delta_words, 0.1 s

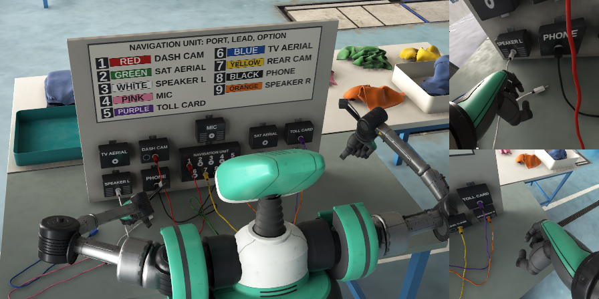R 407 1016 1436, -42 91 1, 56 25 79, 9, tips 18 30 106, 17 65 108, 7 43 74, -10 40 66, -22 39 59. L -233 1247 1373, 21 95 24, 74 0 -67, 12, tips 17 -28 106, 18 -66 108, 6 -44 74, -10 -41 66, -22 -39 60. Base. Camera 1272, 2 57 82, 100 -3 0

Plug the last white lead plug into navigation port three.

R right 0 open 1t500500500i500500500m500501499r500500499l500500500 L right 3 down 4 away 9 tipaway 0 close 1i500500500m500500500r500500499l500500500 B500500500
